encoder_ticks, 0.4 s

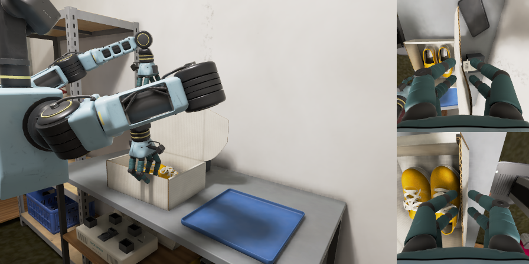R joints 118 43 -116 134 90 -70 -98, 362 -112 99, 17 2 -99, -98 -11 -17, 17, tips 19 -17 131, 19 17 131, -19 17 131, -19 -17 131. L joints 118 16 -87 59 101 -106 -129, 557 100 347, 16 2 -99, 98 12 16, 24, tips 19 20 131, 19 -20 131, -19 -20 131, -19 20 131. Torso joints 607. Base. Camera -147 -751 426, 75 62 -21, 64 -76 3
3389,2535,732,3575,3076,1247,931,17,19,-17,131,19,17,131,-19,17,131,-19,-17,131,3389,2225,1054,2714,3194,838,585,24,19,20,131,19,-20,131,-19,-20,131,-19,20,131,607,0,0,2048

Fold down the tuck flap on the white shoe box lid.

3378,2532,724,3576,3058,1255,939,2,19,-9,131,19,9,131,-19,9,131,-19,-9,131,3386,2167,1060,2664,3185,843,594,13,19,13,131,19,-14,131,-19,-13,131,-19,13,131,607,0,0,2048
